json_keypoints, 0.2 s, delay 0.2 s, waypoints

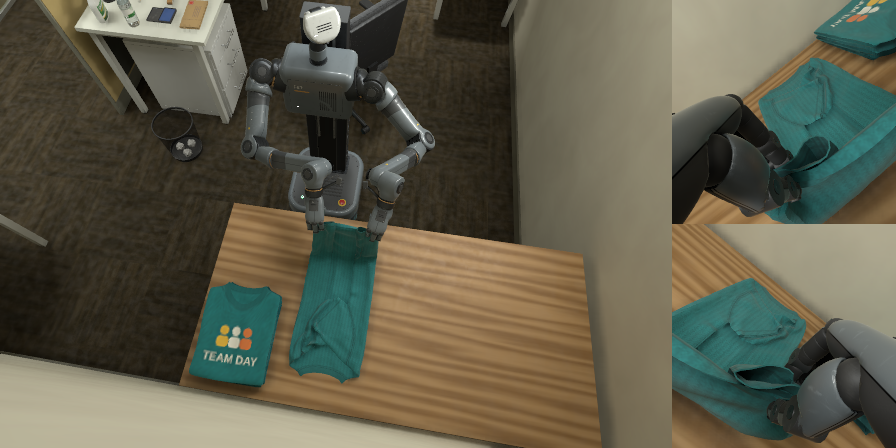R 615 102 196, 9 7 -99, 99 9 9, 1, tips 17 37 123, 24 55 125, 6 55 124, -13 50 121. L 616 291 193, 9 -9 -99, -99 12 -10, 0, tips 16 -35 124, 24 -51 125, 6 -52 125, -13 -48 122. Base. Camera 1208 262 1557, -41 -7 -91, -16 99 0
{"right": {"points": [604.6, 93.2, 315.3, 604.9, 100.7, 195.1, 625.7, 102.5, 197.0], "thumb": [17.2, 37.5, 123.0], "index": [24.2, 54.6, 124.5], "middle": [5.6, 55.4, 124.3], "ring": [-12.8, 49.9, 121.2]}, "left": {"points": [605.0, 301.8, 312.2, 606.1, 292.5, 192.1, 626.2, 290.2, 194.2], "thumb": [15.6, -34.8, 124.4], "index": [23.8, -50.9, 125.1], "middle": [5.6, -52.3, 125.4], "ring": [-12.6, -47.7, 121.5]}, "base": [0.0, 0.0, 0.000]}

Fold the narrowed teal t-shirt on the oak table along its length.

{"right": {"points": [630.0, 95.2, 336.5, 630.8, 102.7, 216.3, 650.6, 104.5, 218.2], "thumb": [18.3, 52.5, 117.4], "index": [23.2, 46.1, 121.3], "middle": [5.6, 51.2, 122.7], "ring": [-12.9, 49.8, 121.2]}, "left": {"points": [630.9, 303.7, 333.1, 632.2, 294.4, 213.1, 651.9, 292.1, 215.1], "thumb": [21.4, -72.4, 106.4], "index": [22.0, -28.7, 114.5], "middle": [5.6, -40.8, 119.4], "ring": [-12.2, -47.0, 121.2]}}
